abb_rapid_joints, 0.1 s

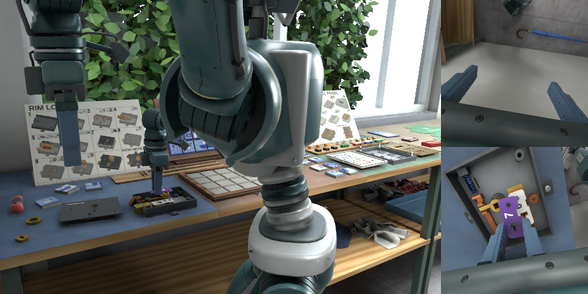R joints 76 56 -98 126 -108 79 -145, 345 -201 61, 1 0 -100, -60 80 -1, 25. L joints 18 128 4 137 133 -79 78, 252 299 319, -1 -1 -100, -64 76 0, 110. Torso joints 406. Base. Camera -84 737 452, 24 -94 -25, -97 -25 2
T_ROB_R: MoveAbsJ [75.9,55.8,-97.8,125.5,-108.5,78.9,-145.0], vmax, fine, tool0;
T_ROB_R: g_MoveTo 25.3;
T_ROB_L: MoveAbsJ [17.7,128.2,3.9,137.0,133.0,-79.3,77.9], vmax, fine, tool0;
T_ROB_L: g_MoveTo 110.0;
Set_torso [405.9];
Set_base [0.0,0.0,0.0];

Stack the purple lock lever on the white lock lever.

T_ROB_R: MoveAbsJ [75.5,54.0,-98.8,126.3,-109.5,79.1,-149.2], vmax, fine, tool0;
T_ROB_R: g_MoveTo 0.3;
